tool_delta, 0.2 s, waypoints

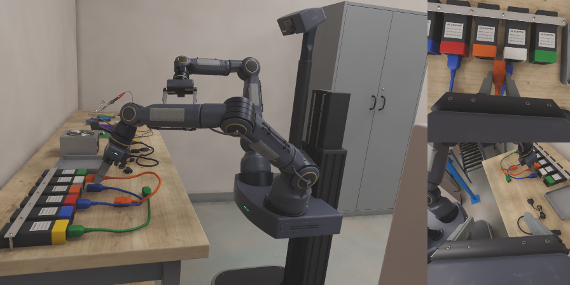R -129 164 1310, 5 68 -73, -100 7 0, 110. L -328 360 932, -45 88 -12, -26 0 97, 25. Camera 411, 2 23 97, 100 -7 0

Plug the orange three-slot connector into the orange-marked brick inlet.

R500500500500500500500 L494468515500500500475
